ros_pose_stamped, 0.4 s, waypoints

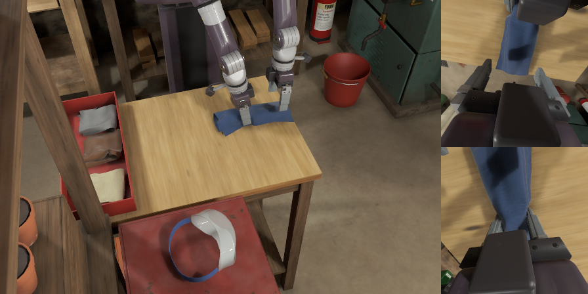R 505 64 818, 5 17 -98, 100 1 5, 49. L 505 178 872, 6 -7 -100, -100 0 -6, 94. Base. Camera 1571 -246 1874, -66 14 -74, 24 97 -3
right_pose: {position: {x: 0.5054, y: 0.0636, z: 0.8183}, orientation: {x: -0.701, y: -0.708, z: -0.077, w: 0.043}}
right_gripper: {position: 0.0492}
left_pose: {position: {x: 0.5054, y: 0.1778, z: 0.8722}, orientation: {x: 0.707, y: -0.706, z: 0.044, w: 0.005}}
left_gripper: {position: 0.0940}
base: {forward: 0.0000, left: 0.0000, turn_left: 0.000}

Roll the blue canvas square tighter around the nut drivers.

right_pose: {position: {x: 0.5054, y: 0.0634, z: 0.8182}, orientation: {x: -0.701, y: -0.708, z: -0.077, w: 0.044}}
right_gripper: {position: 0.0477}
left_pose: {position: {x: 0.5054, y: 0.1775, z: 0.8722}, orientation: {x: 0.707, y: -0.706, z: 0.044, w: 0.005}}
base: {forward: 0.0000, left: 0.0025, turn_left: 0.000}
